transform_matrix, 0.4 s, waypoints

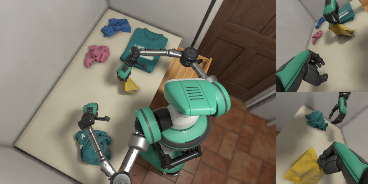R 415 197 969, -1 0 -100, -42 91 1, 0, tips 14 43 121, 22 47 124, 2 46 125, -13 47 122, -28 49 109. L 261 444 1000, -1 1 -100, -96 29 1, 28, tips 15 -25 124, 21 -68 125, 4 -69 125, -13 -68 122, -27 -71 109. Base. Camera -117 342 2187, 32 -15 -93, -37 -93 2
right matrix: -0.909 -0.417 -0.013 0.415 -0.417 0.909 0.003 0.197 0.010 0.008 -1.000 0.969; gripper: 0.000; thumb: 0.014 0.043 0.121; index: 0.022 0.047 0.124; middle: 0.002 0.046 0.125; ring: -0.013 0.047 0.122; little: -0.028 0.049 0.109
left matrix: -0.291 -0.957 -0.012 0.261 -0.957 0.291 0.008 0.444 -0.004 0.014 -1.000 1.000; gripper: 0.028; thumb: 0.015 -0.025 0.124; index: 0.021 -0.068 0.125; middle: 0.004 -0.069 0.125; ring: -0.013 -0.068 0.122; little: -0.027 -0.071 0.109
base: 0.000 0.000 0.000

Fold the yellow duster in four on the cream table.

right matrix: -0.940 -0.342 -0.014 0.419 -0.342 0.940 0.004 0.178 0.011 0.009 -1.000 1.005; gripper: 0.001; thumb: 0.020 0.070 0.106; index: 0.018 0.027 0.114; middle: 0.005 0.037 0.120
left index: 0.021 -0.069 0.126; little: -0.027 -0.070 0.109
